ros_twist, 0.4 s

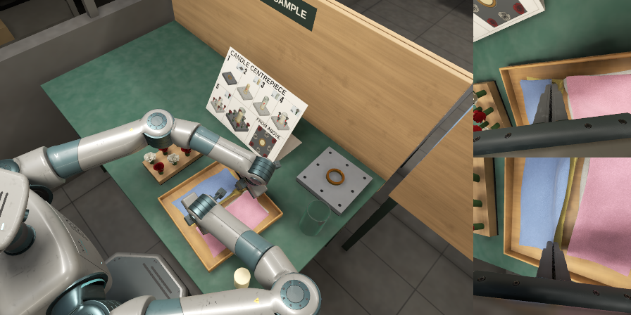R 430 -75 38, 3 37 -93, -7 -93 -37, 2. L 635 -92 37, 2 37 -93, -8 -93 -37, 2. Base. Camera 254 -478 1078, 37 39 -84, 74 -68 1

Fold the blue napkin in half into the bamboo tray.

right_twist: {linear: {x: 0.000, y: 0.003, z: -0.002}, angular: {x: 0.02, y: -0.01, z: 0.00}}
right_gripper: {position: 0.000}
left_twist: {linear: {x: 0.000, y: 0.000, z: -0.001}, angular: {x: 0.00, y: 0.00, z: 0.00}}
left_gripper: {position: 0.000}
cmd_vel: {linear: {x: 0.000, y: 0.000}, angular: {z: 0.000}}
